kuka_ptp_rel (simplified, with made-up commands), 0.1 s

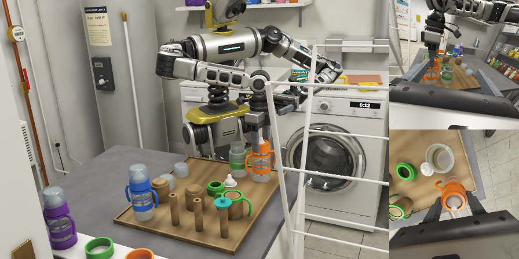R joints 95 28 -105 82 -84 79 -154, 508 -131 133, 0 0 -100, -46 89 0, 56. L joints 40 50 -72 123 1 4 -129, 376 -17 195, 33 -94 -1, -94 -33 0, 110. Torso joints 473. Base. Camera 1519 -789 655, -86 37 -36, 42 91 -8

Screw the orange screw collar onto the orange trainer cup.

R: PTP_REL {A1 -0.08, A2 -0.11, A3 -0.14, A4 -0.21, A5 0.03, A6 -0.09, A7 9.72}
R: GRIP(46.5)
L: PTP_REL {A1 0.06, A2 -0.03, A3 -0.04, A4 -0.08, A5 0.02, A6 0.02, A7 0.03}
L: GRIP(110.0)
